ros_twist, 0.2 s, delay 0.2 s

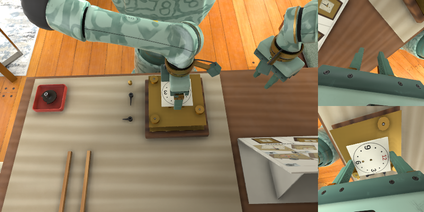R 489 25 128, 0 -1 -100, 100 1 0, 89. L 458 282 132, 1 -1 -100, -86 -51 0, 36. Base. Camera 818 -17 706, -44 -2 -90, 2 100 -3

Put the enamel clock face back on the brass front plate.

right_twist: {linear: {x: -0.002, y: -0.001, z: -0.025}, angular: {x: 0.00, y: -0.02, z: 0.00}}
right_gripper: {position: 0.079}
left_twist: {linear: {x: 0.000, y: 0.000, z: 0.000}, angular: {x: 0.00, y: 0.00, z: 0.00}}
left_gripper: {position: 0.036}
cmd_vel: {linear: {x: 0.000, y: 0.000}, angular: {z: 0.00}}
